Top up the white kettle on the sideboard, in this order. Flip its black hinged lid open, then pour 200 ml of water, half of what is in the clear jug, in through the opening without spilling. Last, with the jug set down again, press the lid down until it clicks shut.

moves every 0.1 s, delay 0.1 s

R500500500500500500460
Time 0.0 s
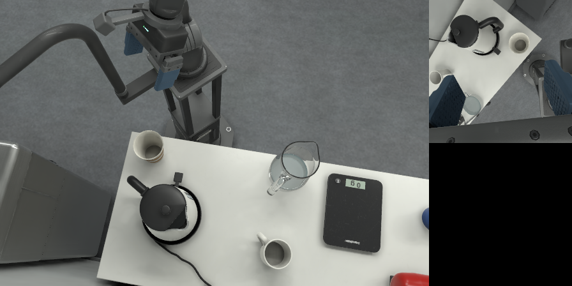C574 R465659333467585460439512578094

R500503494500501501460
R501509484500503503460
R501517471500504505500
R502524461500505507500
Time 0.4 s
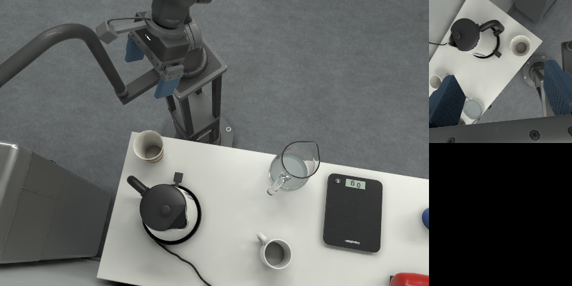C574 R466661328463584461440511580089

R502531453500505509462
R501537448499505510500
R501541446498503510500
R502543447498501509500
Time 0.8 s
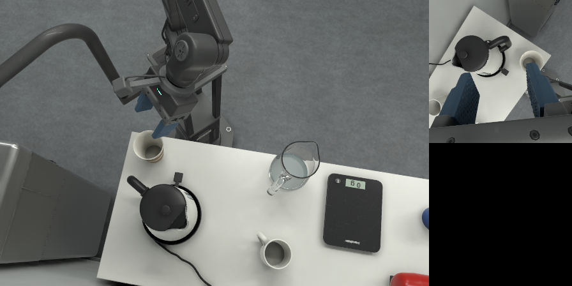C574 R466675308450579464446503584053

R502544448497498508500
R502545449497496507500
R503545453497494505500
R505544458497494503500
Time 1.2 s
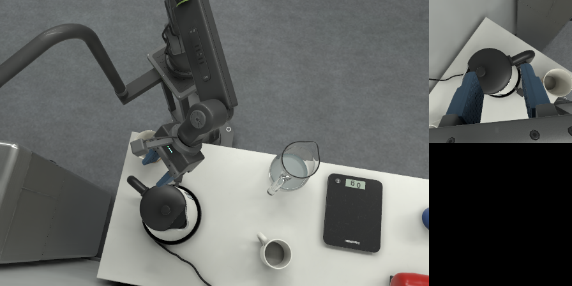C574 R466694287442572461443499582046

R505538466498494502500
R504529476499495501500
R503518486499496500500
R502507494
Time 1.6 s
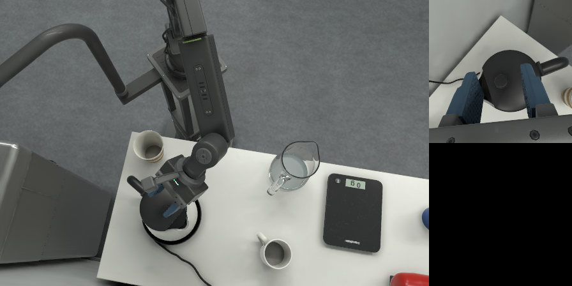C574 R468709274444569455437499578046

hold
hold
R500501500
R498507498501499499500
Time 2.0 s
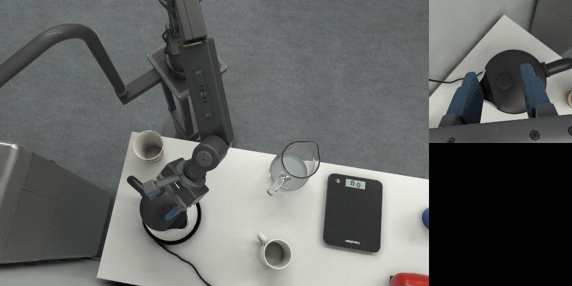C574 R468709273444569454436500577046

R496513496502499497500
R494519494503499495500
R493523494504499494500
R495524496503499495500
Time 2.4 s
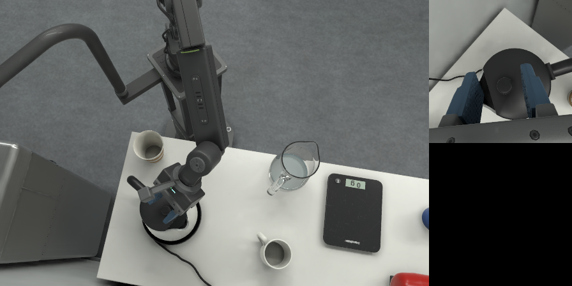C574 R466716271449574456435501576046

R497522498
R499517499501500499500
R500512499
R500506500
